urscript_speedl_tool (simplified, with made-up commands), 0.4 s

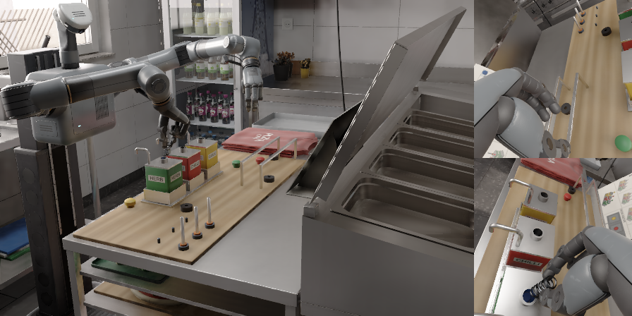R -215 453 1562, -22 98 -1, 70 16 69, 3, tips 17 32 123, 25 59 125, 6 45 63, -14 43 56. L 38 408 1868, -1 100 0, -16 0 99, 36, tips 17 -21 124, 26 -73 124, 6 -73 124, -13 -40 67. Base. Camera 649, -1 31 95, 100 2 0

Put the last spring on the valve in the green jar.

right: speedl(in_tool([0.010, -0.019, 0.009, -0.03, 0.01, 0.00]), a=5)
right: rq_move(255)
right: set_thumb([0.000, 0.000, 0.000])
right: set_index([0.000, 0.000, 0.000])
right: set_middle([0.000, 0.000, 0.000])
right: set_ring([0.000, 0.000, 0.000])
left: speedl(in_tool([0.000, 0.000, 0.000, 0.00, 0.00, 0.00]), a=5)
left: rq_move(160)
left: set_thumb([0.000, 0.000, 0.000])
left: set_index([0.000, 0.000, 0.000])
left: set_middle([0.000, 0.000, 0.000])
left: set_ring([0.000, 0.000, 0.000])
set_base([0.000, 0.000, 0.000])
